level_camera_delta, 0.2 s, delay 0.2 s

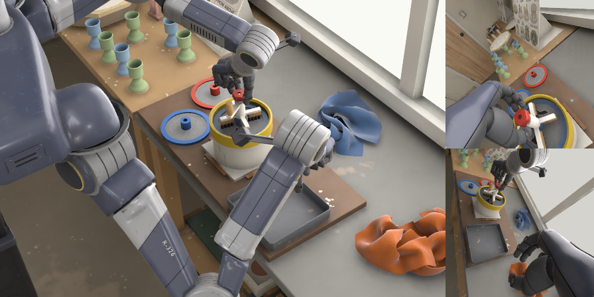R 84 953 899, 0 100 0, 22 0 98, 28, tips 15 25 124, 23 68 125, 6 68 125, -10 40 66, -21 39 60. L -24 1046 1257, 0 100 1, 48 0 -88, 35, tips 15 -22 124, 24 -71 125, 6 -72 125, -10 -40 66, -21 -39 59. Base. Camera 1253, -4 70 72, 100 6 0

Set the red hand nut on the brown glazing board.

R499500500500500500501t500500500i500500500m500500500r500501501l500500500 L499500499500602500499t500500500i500500500m500500500r500500500l500500500 B500500500
